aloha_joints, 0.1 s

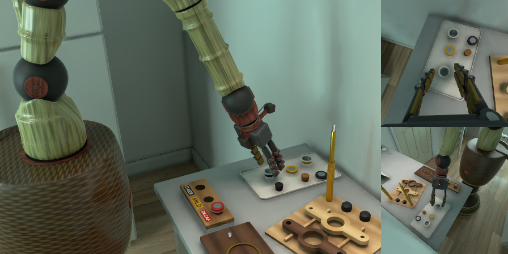R joints -3 15 55 87 86 15 62, 607 97 823, 34 27 -90, 61 -79 -1, 56. Torso joints 259. Camera 366 -1098 1584, 2 89 -46, 100 -6 -8
[-0.046, 0.263, 0.967, 1.519, 1.499, 0.255, 1.088, 0.42, 0.259]

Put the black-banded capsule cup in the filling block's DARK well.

[-0.047, 0.265, 1.015, 1.475, 1.532, 0.255, 1.056, 0.38, 0.259]
